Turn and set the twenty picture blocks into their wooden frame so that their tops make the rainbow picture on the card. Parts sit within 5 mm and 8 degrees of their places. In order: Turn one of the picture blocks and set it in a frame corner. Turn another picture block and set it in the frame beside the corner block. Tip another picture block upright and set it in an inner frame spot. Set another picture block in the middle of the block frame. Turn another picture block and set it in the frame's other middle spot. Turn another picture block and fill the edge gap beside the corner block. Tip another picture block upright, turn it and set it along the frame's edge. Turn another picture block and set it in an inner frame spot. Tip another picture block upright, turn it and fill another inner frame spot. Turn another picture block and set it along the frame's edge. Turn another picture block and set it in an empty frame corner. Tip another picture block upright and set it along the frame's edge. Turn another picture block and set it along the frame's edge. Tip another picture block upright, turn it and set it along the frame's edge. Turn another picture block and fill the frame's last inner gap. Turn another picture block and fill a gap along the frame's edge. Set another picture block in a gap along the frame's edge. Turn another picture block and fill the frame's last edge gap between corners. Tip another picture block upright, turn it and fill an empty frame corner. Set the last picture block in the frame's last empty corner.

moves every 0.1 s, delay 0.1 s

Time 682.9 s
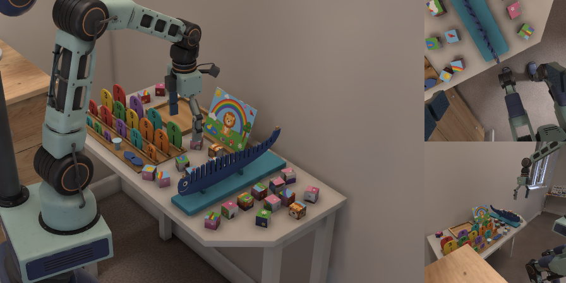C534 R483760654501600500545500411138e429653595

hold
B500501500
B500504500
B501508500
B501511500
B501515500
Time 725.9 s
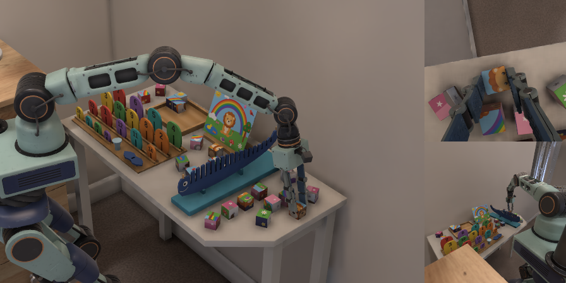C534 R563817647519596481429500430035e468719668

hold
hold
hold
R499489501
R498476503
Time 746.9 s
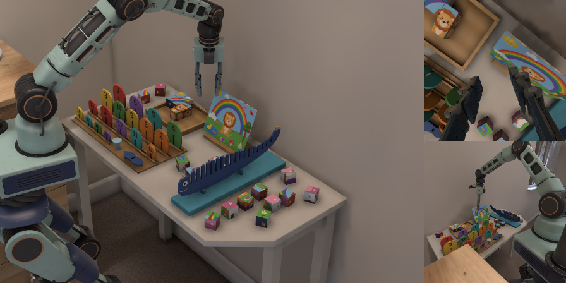C534 R500783746501599511600500498044e442679684

R537500447503525499500
R537500451503524499500
R540500453503524499500
R544500454503525499500
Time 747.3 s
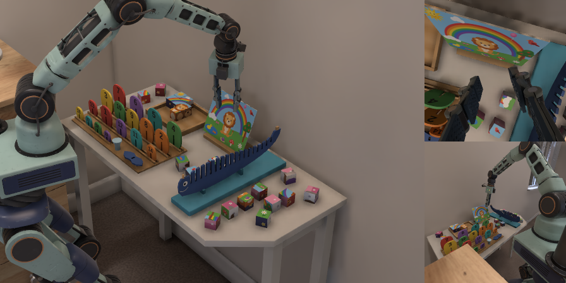C534 R516783724506599515592500462044e443677673

R545501457503525498500
R547501459502524497500
R550500460502524497500
R551500462502524497500
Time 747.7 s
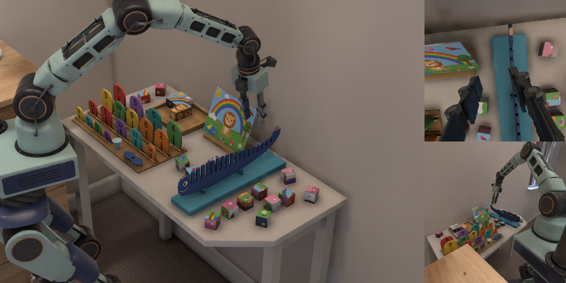C534 R536783705515598516572500431044e448681667

R549509464502524497500
R546524468501522496500
R536543476501517497500
R521558487500509498500
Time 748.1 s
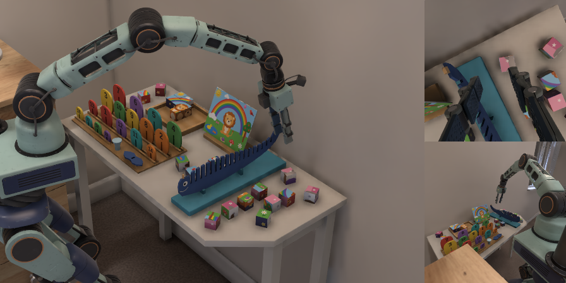C534 R557790689523597512545500411044e457693665

R509556494500504498500
R503539500
R500520501
hold
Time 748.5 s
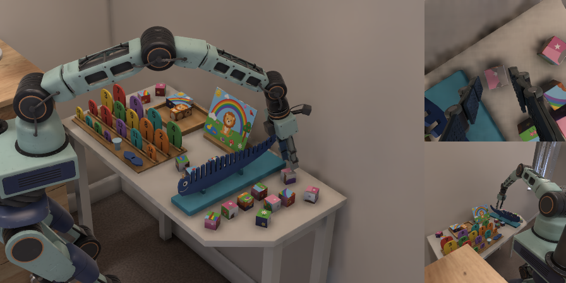C534 R561809687525596511540500408044e464706665

R499502501
hold
hold
R500507500
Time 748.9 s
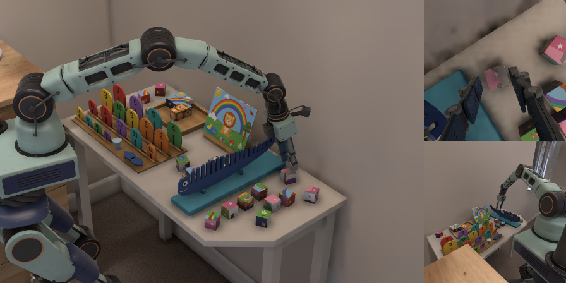C534 R560810687525596511540500408044e464706666

R500513500500499500500
R500516500
R500514501
R500510501
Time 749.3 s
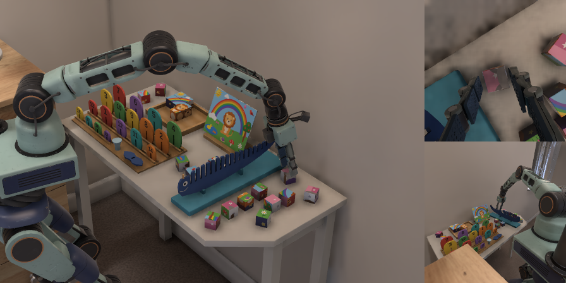C534 R560815687525596511541500409044e465709666

R500506500
hold
hold
hold
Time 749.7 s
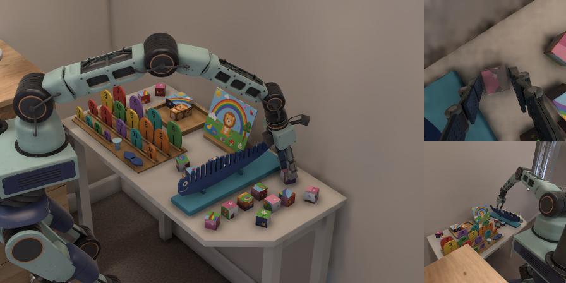C534 R560818687525596511541500409044e466711666

R500500500500500500481
hold
hold
hold
hold
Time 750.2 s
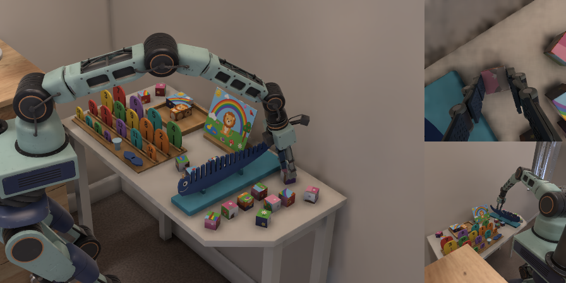C534 R560818687525596511541500409035e466711666

hold
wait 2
R500490500
R500478500
R500459500
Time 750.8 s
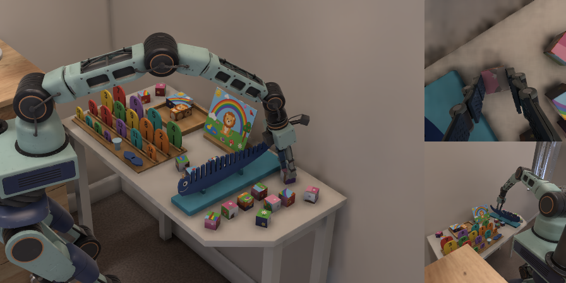C534 R560817687525596511541500409035e465710666

R497446501
R485437503
R469439505
R451449509
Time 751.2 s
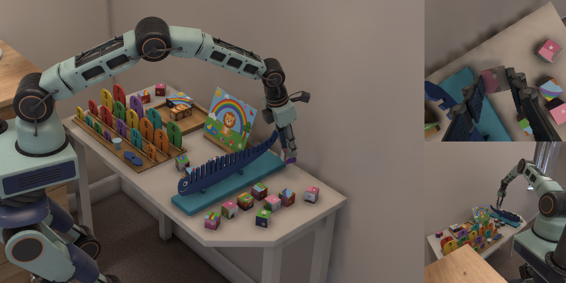C534 R558795688526596511541500409035e459696665

R437460513
R433479518
R435494521
R441502526
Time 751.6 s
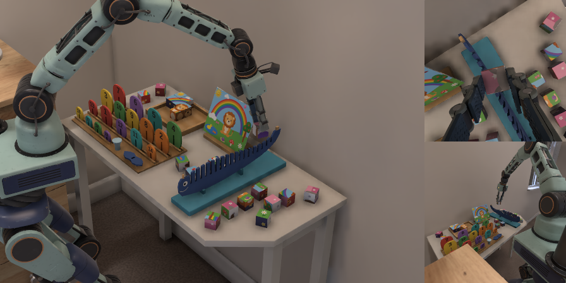C534 R533778693527596511540500408035e439672666

R446504530
R452517535
R458534538499500501500
R465552539
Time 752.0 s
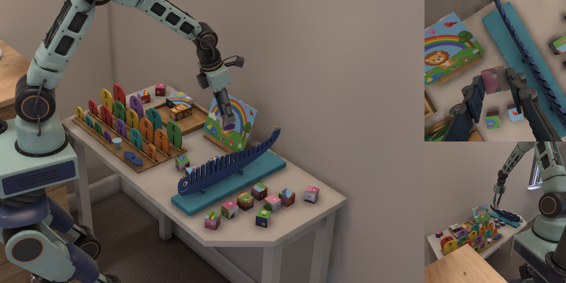C534 R510780706526596511540500408035e425663671

R472559536
R481548525
R489528513
R496511504
